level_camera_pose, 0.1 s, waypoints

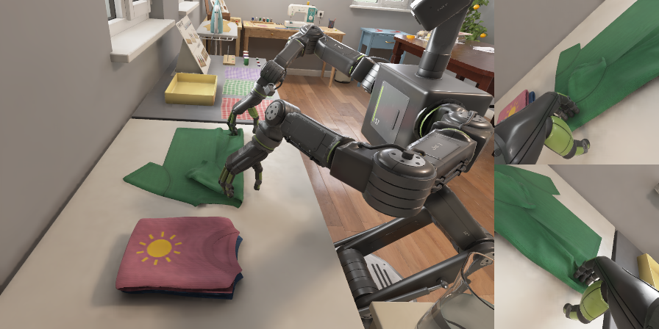R 27 472 1005, 14 99 0, -99 14 -4, 52, tips 15 13 124, 21 80 125, 4 80 126, -13 81 122, -28 83 109. L 26 472 662, 15 99 0, 99 -15 3, 52, tips 15 -13 125, 21 -80 125, 4 -80 125, -12 -81 122, -28 -83 109. Base. Camera 495, 4 52 85, 100 -7 0
R507618501514599500401514496052t500500500i500500500m500500500r500500500l500500500 L506618415515599500599485503052t500500500i500500500m500500500r500500500l500500500 B500500500

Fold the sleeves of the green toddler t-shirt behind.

R510618501514599501401514496052m500500499r500499500 L509618416514599500599486503051i499501501m500500499
